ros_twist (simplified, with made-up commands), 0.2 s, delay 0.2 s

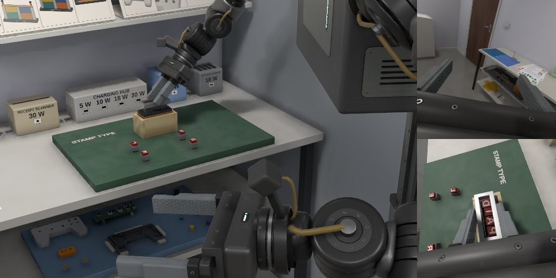R 434 -647 122, 63 33 -70, 47 -89 0, 34. L 390 410 364, 96 -25 -7, -25 -97 1, 110. Camera 344 970 727, -3 -91 -41, -100 4 -2

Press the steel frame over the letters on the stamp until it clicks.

right_twist: {linear: {x: 0.000, y: 0.000, z: 0.000}, angular: {x: 0.00, y: 0.00, z: 0.00}}
right_gripper: {position: 0.024}
left_twist: {linear: {x: 0.000, y: 0.000, z: 0.000}, angular: {x: 0.00, y: 0.00, z: 0.00}}
left_gripper: {position: 0.110}
